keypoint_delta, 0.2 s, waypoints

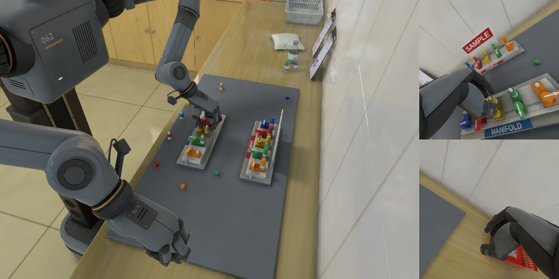R -82 504 249, 1 100 0, 93 -1 -37, 28, tips 17 24 123, 25 68 125, 6 69 124, -13 40 67. L -11 674 781, -1 100 -1, -100 -1 7, 22, tips 17 -27 123, 25 -66 125, 6 -66 125, -13 -40 66. Base. Camera 755, 0 69 72, 100 0 0

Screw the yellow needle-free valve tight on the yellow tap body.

R500500499496501502504501499t500500500i500500500m500500500r500500500 L500500497502501481503500523t500500500i500500500m500500500r500500500 B500500500
